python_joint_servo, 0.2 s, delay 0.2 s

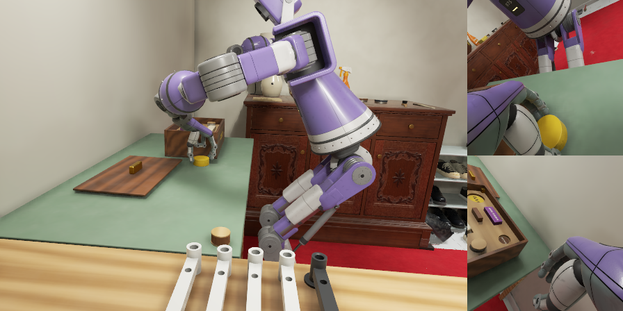R joints 68 109 -42 128 103 -41 -5, 400 -340 956, 0 1 -100, 88 47 0, 26, tips 15 26 124, 24 67 125, 6 68 125, -10 40 66. L joints 99 56 -90 108 111 -77 -94, 361 170 785, 0 0 -100, 75 66 0, 55, tips 15 -12 124, 23 -83 126, 6 -82 125, -10 -40 66. Torso joints 364. Base. Camera 169 1154 1072, 8 -96 -27, -99 -9 4
right.servo_j([1.186, 1.899, -0.732, 2.227, 1.804, -0.719, -0.086])
right.gripper.move(0.026)
right.move_thumb(0.015, 0.026, 0.124)
right.move_index(0.024, 0.067, 0.125)
right.move_middle(0.006, 0.068, 0.125)
right.move_ring(-0.010, 0.040, 0.066)
left.servo_j([1.735, 0.978, -1.566, 1.881, 1.932, -1.342, -1.641])
left.gripper.move(0.055)
left.move_thumb(0.015, -0.012, 0.124)
left.move_index(0.023, -0.083, 0.126)
left.move_middle(0.006, -0.082, 0.125)
left.move_ring(-0.010, -0.040, 0.066)
torso.move(0.364)
base.move(0.000, 0.000, 0.000)

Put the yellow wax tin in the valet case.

right.move_thumb(0.015, 0.026, 0.125)
right.move_index(0.024, 0.067, 0.126)
right.move_middle(0.006, 0.068, 0.126)
left.servo_j([1.735, 0.975, -1.566, 1.879, 1.931, -1.347, -1.647])
left.gripper.move(0.050)
left.move_thumb(0.015, -0.013, 0.124)
left.move_index(0.023, -0.076, 0.126)
left.move_middle(0.006, -0.080, 0.126)
